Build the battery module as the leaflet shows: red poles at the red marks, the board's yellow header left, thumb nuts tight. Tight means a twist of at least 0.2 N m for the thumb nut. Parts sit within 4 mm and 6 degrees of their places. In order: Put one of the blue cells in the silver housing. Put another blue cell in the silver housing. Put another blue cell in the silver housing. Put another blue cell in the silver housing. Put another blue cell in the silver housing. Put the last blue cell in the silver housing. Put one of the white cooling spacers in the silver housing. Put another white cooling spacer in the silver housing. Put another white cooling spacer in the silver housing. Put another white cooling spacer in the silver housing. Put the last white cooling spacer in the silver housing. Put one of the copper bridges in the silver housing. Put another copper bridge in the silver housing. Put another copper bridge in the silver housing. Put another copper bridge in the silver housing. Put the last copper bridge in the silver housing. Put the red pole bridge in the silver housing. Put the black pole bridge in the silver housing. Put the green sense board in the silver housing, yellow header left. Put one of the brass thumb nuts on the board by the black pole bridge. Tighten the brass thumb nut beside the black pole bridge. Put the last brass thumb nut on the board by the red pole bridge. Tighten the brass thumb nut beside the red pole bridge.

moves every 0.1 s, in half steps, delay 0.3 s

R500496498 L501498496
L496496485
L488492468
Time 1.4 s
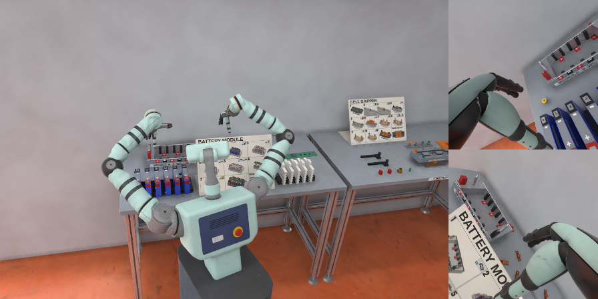C532 R511741695500600500452500588081t513490603i518589604m503589605e586734660 L421750664500600500548500412081t513510603i518411604m503410605e392739589

L481488447
L475486428
L470486416
L469484411
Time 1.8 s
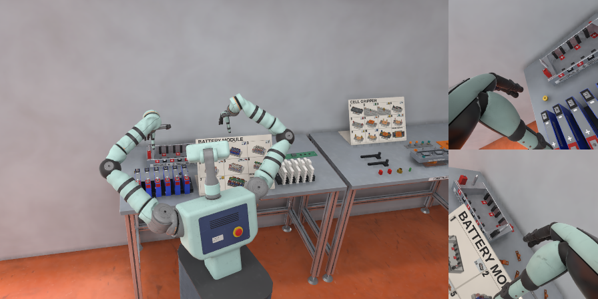C532 R511741695500600500452500588081t513490603i518589604m503589605e586734661 L418749658500600500548500412081t513510603i518411604m503410605e389738584

R501498496 L467484409
L467484407
L467484407
L467482407
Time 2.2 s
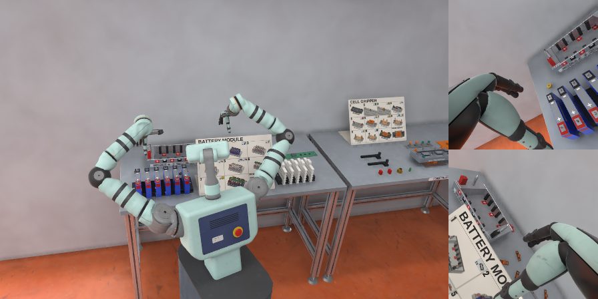C532 R511741695500600500452500588081t513490603i518589604m503589605e586734661 L411746639500600501548501412081t513510603i518411604m503410605e383739566

L467484411
L470486418
L475486430
L481488445
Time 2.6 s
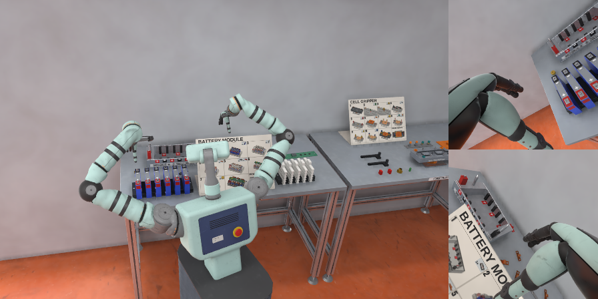C532 R511741695500600500452500588081t513490603i518589604m503589605e586734661 L404743619500600501548501412081t513510603i518411604m503410605e381741547

L488492464
hold
L501496496
hold
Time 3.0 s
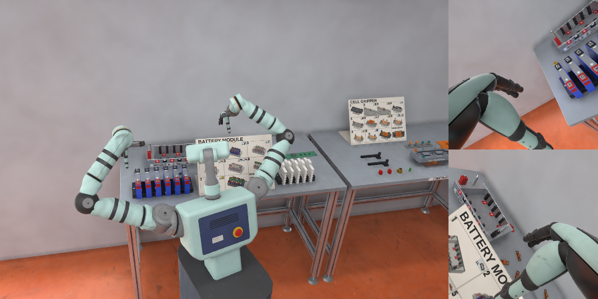C532 R511741695500600500452500588081t513490603i518589604m503589605e586734661 L399742607500600500548500412081t513510603i518411604m503410605e381744537

hold
hold
hold
L504494497
hold
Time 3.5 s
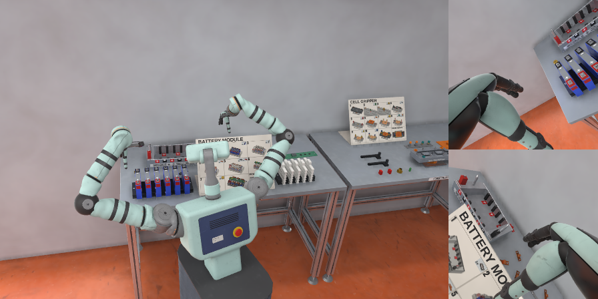C532 R511741695500600500452500588081t513490603i518589604m503589605e586734661 L399742607500600500548500412081t513510603i518411604m503410605e381744537

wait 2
Rm500499500
Ri498500500m500487500
Ri497500500m500460488
Ri496500500m501453471
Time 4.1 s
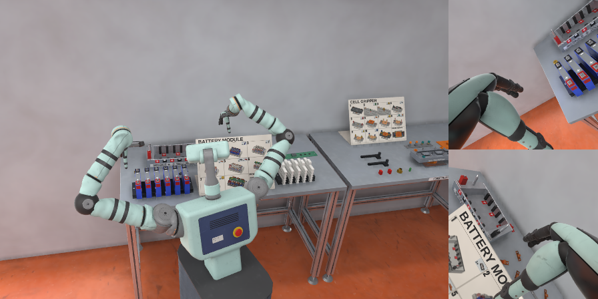C532 R511741695500600500452500588081t513490603i518589604m503589605e586734661 L399741607500600500548500412081t513510603i518411604m503410605e381744537

Ri496500500m502462460
Ri498500500m502482467
Ri499500500
Rm500499494
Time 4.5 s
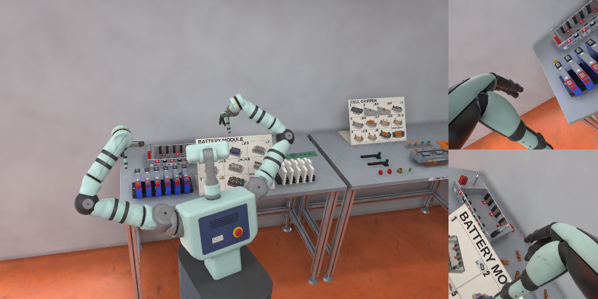C532 R511741695500600500452500588063t513490603i514589604m504542580e586734661 L399741607500600500548500412081t513510603i518411604m503410605e381744537

hold
R502492498 L502492496
R502482496e498486498 L503482494502500500500e500490500
R503470492502500500500e501472494 L503470494e503476494
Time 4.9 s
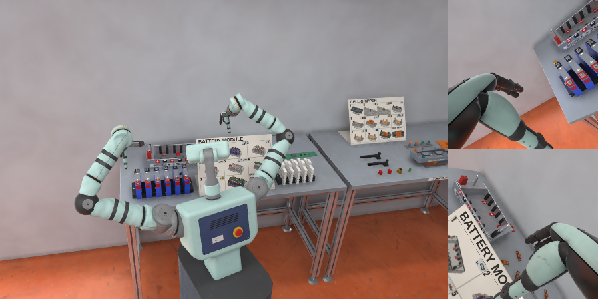C532 R511741695500600500452500588061t513489603i513589604m505537563e586734661 L399741607500600500548500412081t513510603i518411604m503410605e381744537

R503460490e503462492 L505460493e505458489
R505454493e501454492 L505454493502500502500e507450489
R502446496e497448490 L504446497e509446493
R500448500e495452491 L502446498e508448499
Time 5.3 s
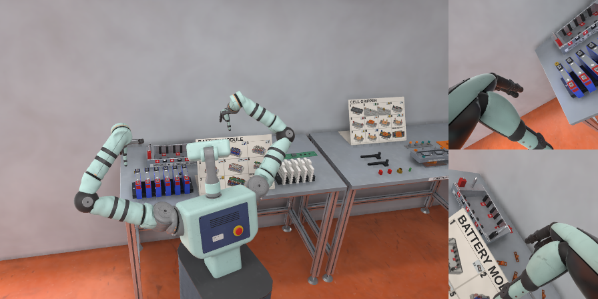C532 R511735694500600501452499588061t513489603i513589604m505537563e586729659 L399735606500600501548501412081t513510603i518411604m503410605e382739535

R500454502e497456494 L500454500e506454497
R500456500e499454492 L500456500e507452493
R502456498e501454490 L502456498e507452493
R502456496502500502500e501456492 L502456496e507454493
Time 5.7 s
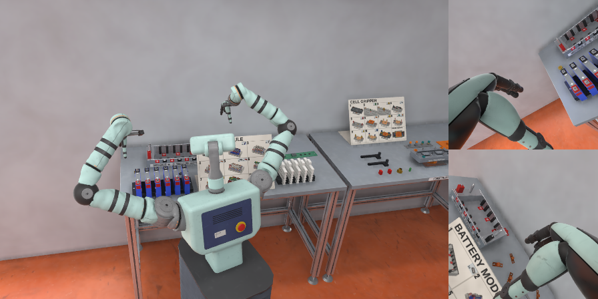C532 R512724694500600501452500588061t513489603i513589604m505537563e585717657 L400724606499600501548501412081t513510603i518411604m503410605e384727534

R502460498e501458492 L500460498e507456493
R502462500500500500500e497458494 L502460500e507456495
R500462500e497460496 L502462500e504458497
R500458500e497456494 L500458500e504456497
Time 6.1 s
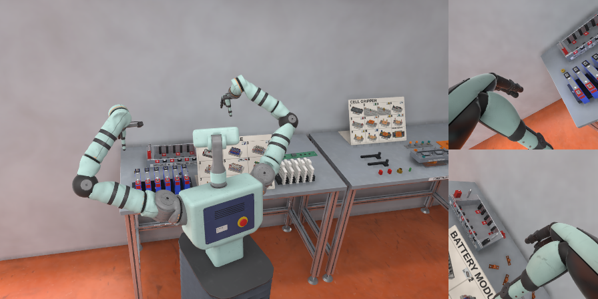C532 R512714694499600501452499588061t513489603i513589604m505537563e586707654 L400715606499600501548501412081t513510603i518411604m503410605e385716531

R500458500e497456492 L500458500500500500500e504456497
R502460498e497458494 L502458498e504458499
R502460500e497458494 L500460498e504458499
R500460500500500500500e497456494 L500460500500500500500e504458497
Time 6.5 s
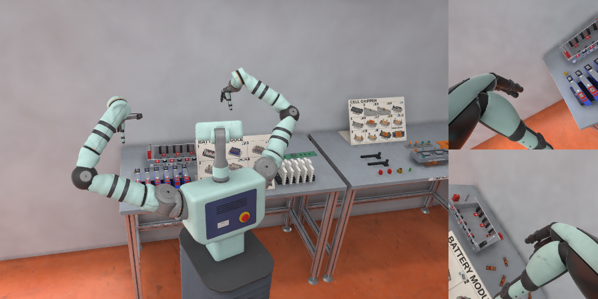C532 R511706694500600501452499588061t513489603i513589604m505537563e585697653 L400706606499600501548501412081t513510603i518411604m503410605e387707530

R500462500e497456494 L500460500e504458499
R500466500e499458494 L500464500e504460497
R500472500e501462494 L502472502500500500500e503462494
R500482500500500500500e500474498 L502482500e501474496
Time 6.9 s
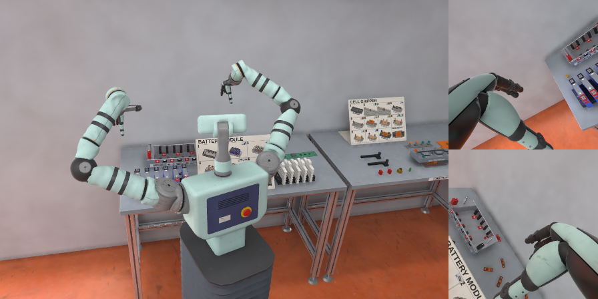C532 R511697695500600500452500588061t513489603i513589604m505537563e585687651 L399698606500600501548501412081t513510603i518411604m503410605e388697530

R502494500
L500498500
hold
L502494498500500500500
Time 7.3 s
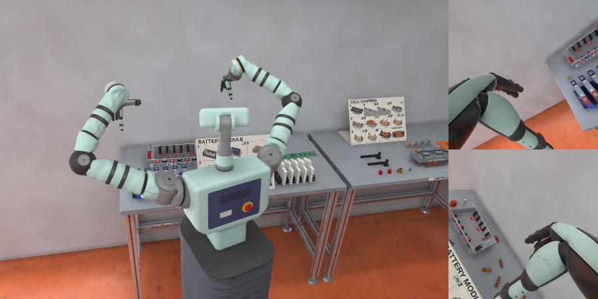C532 R511694695500600500452500588061t513489603i513589604m505537563e585681650 L399694607500600500548501412081t513510603i518411604m503410605e388691528

hold
B500500501
B502500507
B506499517
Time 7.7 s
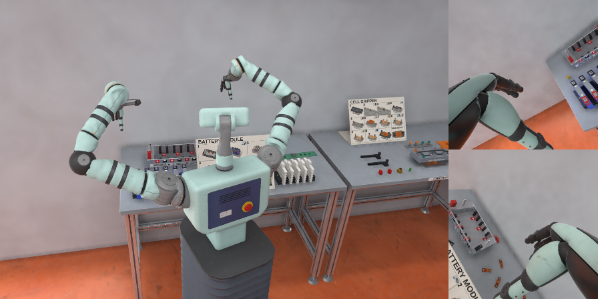C532 R511694695500600500452500588061t513489603i513589604m505537563e585682650 L399694607500600500548500412081t513510603i518411604m503410605e388692529

B511499528
B515499539
B518499549
B520499557
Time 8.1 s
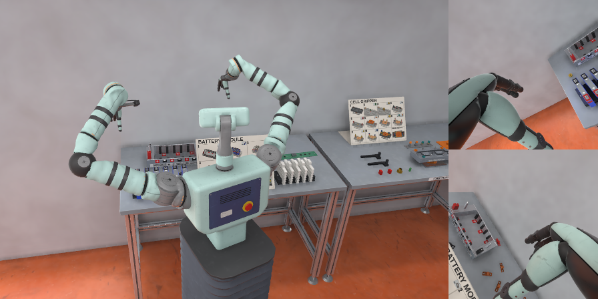C532 R504694696500600500448500585061t513489603i513589604m505537563e579682656 L396694603499600501552501415081t513510603i518411604m503410605e388692525

B523500564
B526500569
B527499573
B527499576
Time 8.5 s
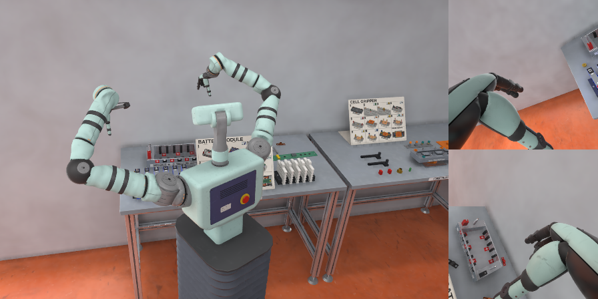C532 R474694702500600500434500575061t513489603i513589604m505537563e556682674 L385694591500600500566500425081t513510603i518411604m503410605e391692512

B528499577
B527499575
B526499572
B525500567
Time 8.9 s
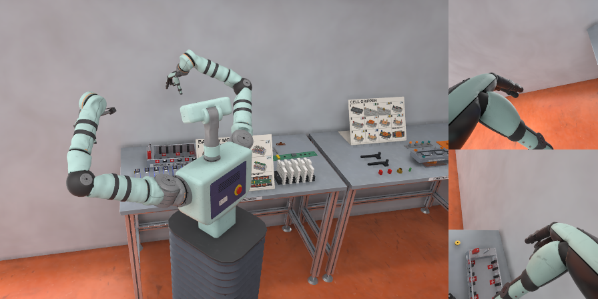C532 R435694699500600500418500558061t513489603i513589604m505537563e522682692 L374694571500600500582500442081t513510603i518411604m503410605e399692495

B522500561
B519499553
B516499544
B512499533
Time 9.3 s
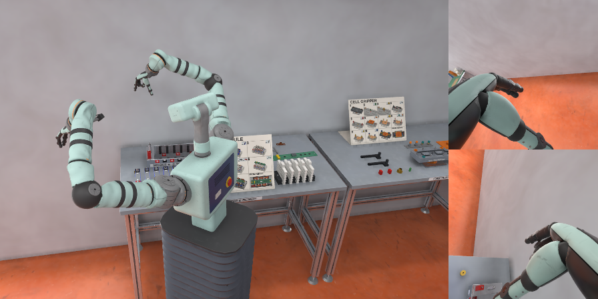C532 R401694689500600500408500539061t513489603i513589604m505537563e488682700 L368694551500600500592500461081t513510603i518411604m503410605e408692482

R506496500 L506496500 B508499522
B504500512
hold
hold
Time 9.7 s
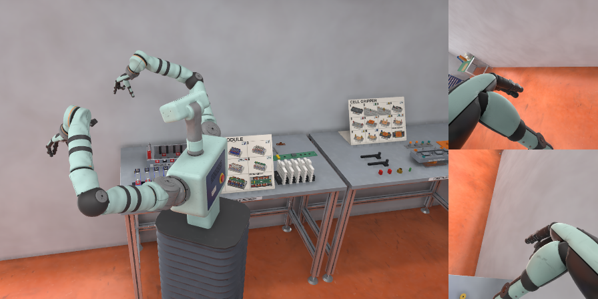C532 R385694682500600500404500529061t513489603i513589604m505537563e470682702 L367694540500600500596500471081t513510603i518411604m503410605e414692476

hold
hold
hold
E497502
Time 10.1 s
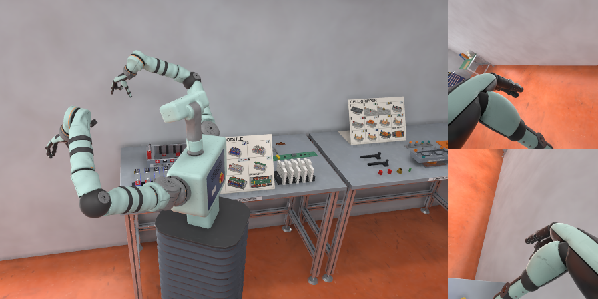C532 R385694681500600500404500528061t513489603i513589604m505537563e469682701 L368694539499600500596501471081t513510603i518411604m503410605e415692476

E479512
E448528
E418544
E400553
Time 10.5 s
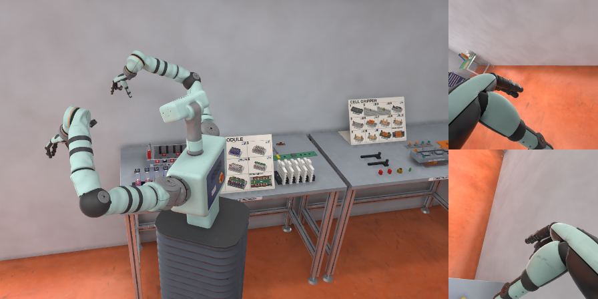C532 R384694681500600500404500528061t513489603i513589604m505537563e469682701 L367694539500600500596500471081t513510603i518411604m503410605e415692476

E403552
E426540
hold
hold
